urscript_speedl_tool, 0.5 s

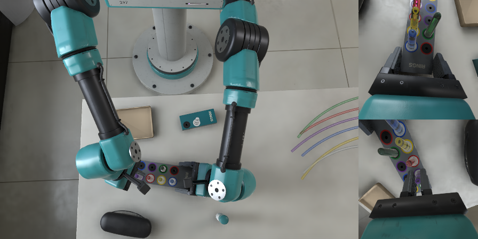R -138 857 38, 38 91 -16, -38 0 -92, 13. L 4 890 35, -79 61 11, 15 1 99, 70. Camera 913, -1 97 24, 100 1 0

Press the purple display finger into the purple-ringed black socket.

speedl(in_tool([0.005, 0.000, -0.010, 0.00, 0.00, 0.00]), a=5) # right
rq_move(254) # right
speedl(in_tool([0.000, 0.000, 0.000, 0.00, 0.00, 0.00]), a=5) # left
rq_move(106) # left
